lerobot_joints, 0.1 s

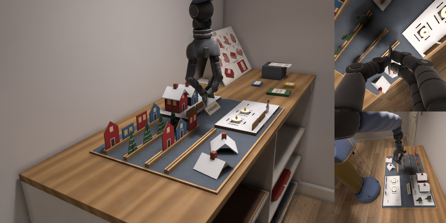R joints 110 28 -119 110 -68 11 -55, 704 -120 180, -3 -3 -100, -72 -69 5, 0, tips 0 -10 176, 15 9 177, -15 9 178. Torso joints 778. Base. Camera 197 791 513, 55 -75 -37, -81 -58 -4
{"j1.pos": 110.4, "j2.pos": 28.2, "j3.pos": -119.3, "j4.pos": 110.4, "j5.pos": -68.1, "j6.pos": 11.5, "j7.pos": -54.6, "grip.pos": 0, "thumb_x.pos": 0.0, "thumb_y.pos": -10.4, "thumb_z.pos": 175.7, "index_x.pos": 15.2, "index_y.pos": 9.0, "index_z.pos": 177.3, "middle_x.pos": -15.2, "middle_y.pos": 8.5, "middle_z.pos": 177.8, "t1.pos": 778.2, "forward.pos": 0.0, "left.pos": 0.0, "turn_left.pos": 0.0}

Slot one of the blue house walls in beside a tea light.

{"j1.pos": 111.9, "j2.pos": 32.7, "j3.pos": -122.1, "j4.pos": 113.0, "j5.pos": -67.4, "j6.pos": 10.2, "j7.pos": -65.8, "grip.pos": 0, "thumb_x.pos": 0.0, "thumb_y.pos": 13.0, "thumb_z.pos": 162.8, "index_x.pos": 15.2, "index_y.pos": -8.8, "index_z.pos": 168.5, "middle_x.pos": -15.2, "middle_y.pos": -10.4, "middle_z.pos": 168.4, "t1.pos": 777.8, "forward.pos": 0.0, "left.pos": 0.0, "turn_left.pos": 0.0}
